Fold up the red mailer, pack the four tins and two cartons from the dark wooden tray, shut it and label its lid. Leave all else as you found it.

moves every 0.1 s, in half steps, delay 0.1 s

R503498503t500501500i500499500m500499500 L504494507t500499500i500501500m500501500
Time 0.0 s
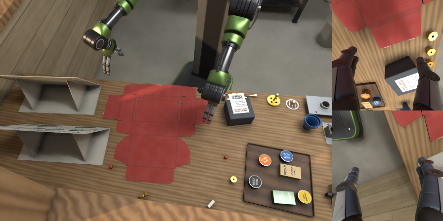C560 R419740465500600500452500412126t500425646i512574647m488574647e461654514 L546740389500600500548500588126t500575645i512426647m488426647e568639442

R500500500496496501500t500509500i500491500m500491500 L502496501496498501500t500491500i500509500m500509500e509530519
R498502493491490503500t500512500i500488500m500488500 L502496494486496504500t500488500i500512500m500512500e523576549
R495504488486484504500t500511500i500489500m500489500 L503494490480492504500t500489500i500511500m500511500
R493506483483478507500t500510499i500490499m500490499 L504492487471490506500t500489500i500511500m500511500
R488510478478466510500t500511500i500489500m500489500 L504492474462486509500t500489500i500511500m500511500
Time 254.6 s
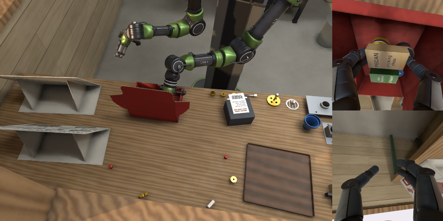C560 R420744491442581493511499401039t500471646i512528647m488528646e530719514 L487751406479598503485500401078t500546645i512451647m488451647e582708450

Lt500501500i500500501m500500501
L502496501t500501500i500499500m500499500
Lt500502500i500498500m500498500
Lt500503500i500497500m500497500
Lt500508500i500494500m500494500
hold
Lt500504501i500498500m500498500
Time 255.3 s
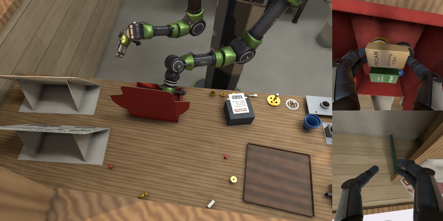C560 R420744491442581493511499401039t500471646i512528647m488528646e530719514 L487751405479598503485500401091t500553645i512445647m488445647e582707450

Li500501500m500501500
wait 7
L504500501
hold
hold
L504498501
hold
hold
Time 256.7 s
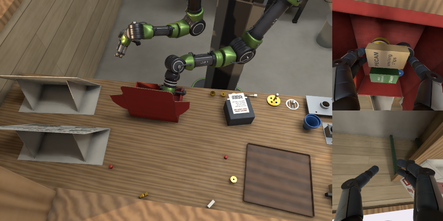C560 R420744491442581493511499401039t500471646i512528647m488528646e530719514 L487751406479598503485500401093t500556646i512445647m488445647e582708450

R502494501 L502494501
R502486501e498488499 L502486501e498486499
R502472501e500474500 L502472501e498472499
R504458501e500458500 L502458501e498458499
R504446501e498452499 L504446501e498452499
R504436501e496450499 L504436501e498448499
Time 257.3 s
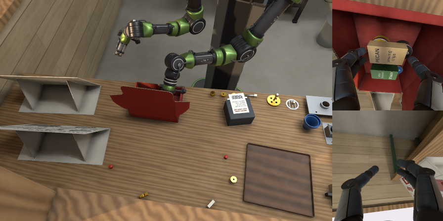C560 R420739491442581493511499401039t500471646i512528647m488528646e530713514 L487746405479598503485500401093t500556646i512445647m488445647e582701450

R502440501e496450499 L504440501e498448499
R502446501e498450499 L502446501e498448499
R502450501e498450499 L502450501e498448499
R502446501e498450499 L502446501e498448499
R504446501e498450499 L504446501e498448499
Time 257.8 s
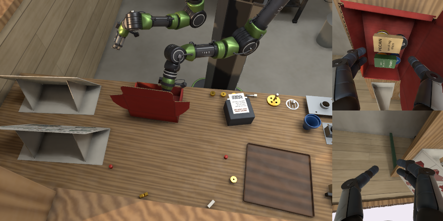C560 R420726491442581493511499401039t500471646i512528647m488528646e529701514 L487733405479598503485500401093t500556646i512445647m488445647e582690450

R504446501e498450499 L504448501e498450499
R504450501e500450500 L504452501e498450499
R502450501e498450499 L504452501e498450499
R502450501e498450499 L502450501e498450499
R501450502e498450499 L502450501e498450499
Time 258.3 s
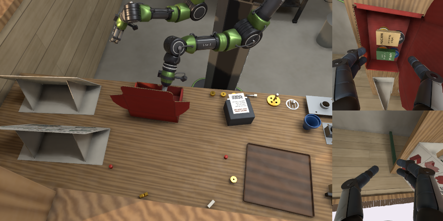C560 R420715491442581493511499401039t500471646i512528647m488528646e529690514 L487722405479598503485500401093t500556646i512445647m488445647e582679450

R503452503e500450500 L502452501e498450499
R504462501e502450501 L504462501e500450500
R504474501e502466501 L504476501e500466500
hold
hold
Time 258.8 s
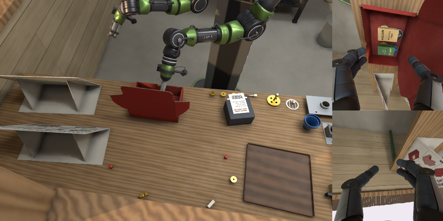C560 R420706491442581493511499401039t500471646i512528647m488528646e530681514 L487714405479598503485500401093t500556646i512445647m488445647e582670450

hold
hold
hold
L504496501 B500499500
L506496500 B500498501
L506498500500502500500 B500497501
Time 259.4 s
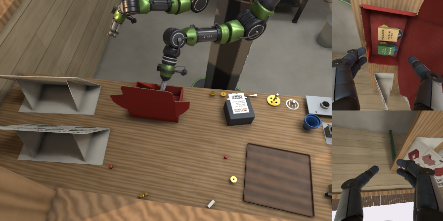C560 R420706491442581493511499401039t500471646i512528647m488528646e529681514 L487713405479598503485500401093t500556646i512445647m488445647e582670451

L506498500 B500497501
L508498500 B500496502
L511498499 B500495502
L513500498 B500494502
L513500498 B499494503
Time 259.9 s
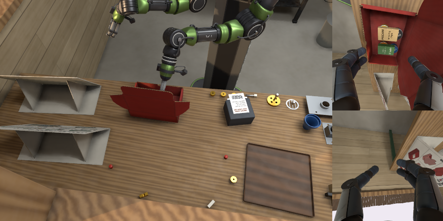C560 R417706491442581492511499401039t500471646i512528647m488528646e527681515 L487713405479598503485500401093t500556646i512445647m488445647e582671452

L513498498500502500500 B499493503
L513496498 B500492503
L513496498 B500492503
L513500498500502500500 B500491504
L516500496 B500490504
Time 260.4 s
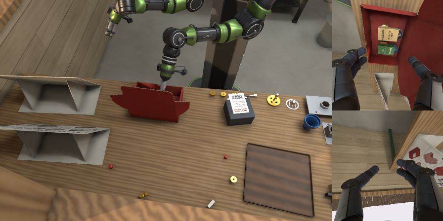C560 R414706491442581492513499401039t500471646i512528647m488528646e523681516 L487713405479598503485500401093t500556646i512445647m488445647e580672454

L518498497500502500500 B500490504
L518498497500502500500 B499490504
L520498496 B499489504
R504498501 L522498496500502500500 B500488505
L522498496 B500487505
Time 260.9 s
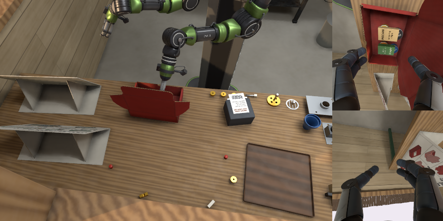C560 R409706491442581491514499401039t500471646i512528647m488528646e518681518 L487713406479598503485500401093t500556646i512445647m488445647e579673457

L521500494500504500500 B499487505
L521500494 B499487505
L523498494 B500486506
L525496495500502500500 B500485506
L525498495500504500500 B499485506
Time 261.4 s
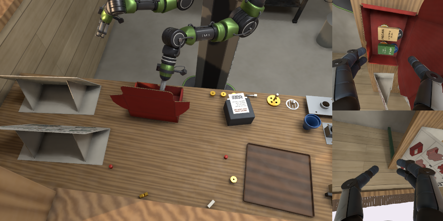C560 R402706490442581489516499401039t500471646i512528647m488528646e510681520 L487713405479598503486500401093t500556646i512445647m488445647e576674461

L525498495 B499485506
L526500495 B500485506
L527498494500504500500 B500484506
L528500492 B499484506
L525498493500504500500 B499484507
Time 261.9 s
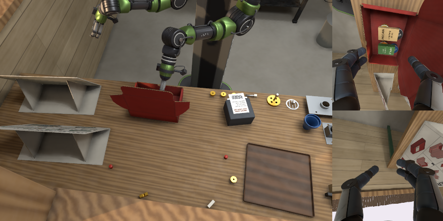C560 R395706490443581488519499402039t500471646i512528647m488528646e502681522 L487714406480598504485501401093t500556646i512445647m488445647e574676465

L525498495 B500484507
L527498494499504502500 B500483507
L528500492 B499483507
L528498492500504500500 B499483507
L527498494 B500483506
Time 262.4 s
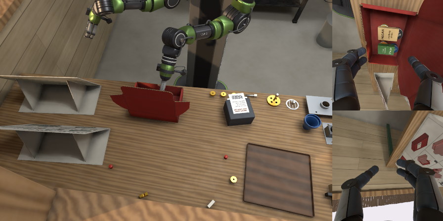C560 R387706489443581487521499402039t500471646i512528647m488528646e494681524 L487713405479598503485500401093t500556646i512445647m488445647e570677470

L529498494500504500500 B500483506
L529500494 B499483507
L529500494500504500500 B499482507
L529498494 B500482507
L527498494498504499500 B500483507
